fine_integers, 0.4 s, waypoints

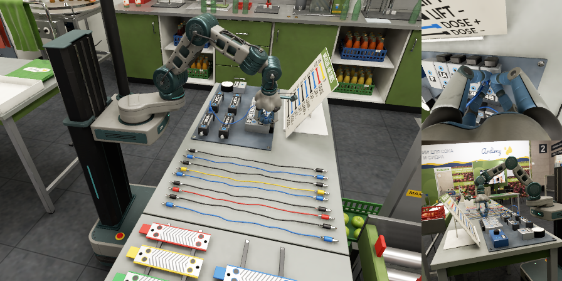R 622 40 925, 3 26 -96, -76 -62 -19, 6, tips 0 -16 156, 9 0 153, 0 9 153, -20 0 158. Base. Camera 571 -1043 1584, -14 80 -59, 99 17 -1
62188,4003,92508,-26186,12120,1235,603,0,-1598,15570,868,0,15287,0,905,15295,-2021,0,15756,0,0,0

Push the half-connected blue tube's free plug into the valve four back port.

62108,4118,91090,-26248,12160,1315,0,0,234,14515,-1134,0,13937,0,-1096,13944,1163,0,13802,9,-1,-2
